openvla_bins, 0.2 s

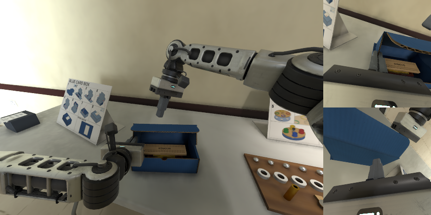R -6 21 423, -28 92 28, -80 -6 -60, 0. L -103 120 430, 5 -12 99, 100 4 -5, 2. Base. Camera 412, 0 -91 -42

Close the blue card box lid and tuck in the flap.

135 132 152 149 90 94 0 128 128 128 128 128 128 0 128 128 128
